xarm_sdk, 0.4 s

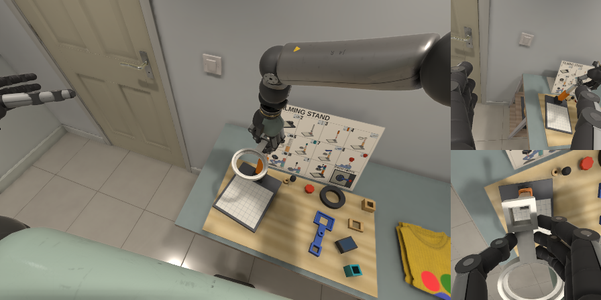R 588 7 1073, 6 -2 -100, -37 -93 -1, 19, tips 0 -20 144, 23 21 147, 0 17 146, -23 18 146. L 398 489 1335, 88 -30 -37, -23 -95 23, 126, tips 0 76 145, 23 -74 147, 0 -74 147, -23 -74 147. Base. Camera 125 22 1632, 58 15 -80, 25 -97 0
right.set_servo_cartesian([587.7, 6.7, 1073.4, -179.6, -3.7, -21.7])
right.set_gripper_position(125)
right.move_thumb(0.0, -19.6, 144.4)
right.move_index(23.0, 21.0, 146.7)
right.move_middle(0.0, 16.6, 146.4)
right.move_ring(-23.0, 18.1, 145.9)
left.set_servo_cartesian([398.3, 489.0, 1335.3, 147.5, -64.4, 16.4])
left.set_gripper_position(850)
left.move_thumb(0.0, 75.8, 144.9)
left.move_index(23.0, -74.1, 146.5)
left.move_middle(0.0, -74.1, 146.5)
left.move_ring(-23.0, -74.1, 146.5)
base.move(0.0, 0.0, 0.0)

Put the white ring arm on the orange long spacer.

right.set_servo_cartesian([589.5, 7.1, 1064.0, -179.4, -4.0, -21.7])
right.set_gripper_position(24)
right.move_thumb(0.0, -0.7, 136.4)
right.move_index(23.0, 7.0, 141.7)
right.move_middle(0.0, 5.6, 142.4)
right.move_ring(-23.0, 9.2, 143.0)
left.set_servo_cartesian([398.1, 488.6, 1335.5, 147.7, -64.4, 16.2])
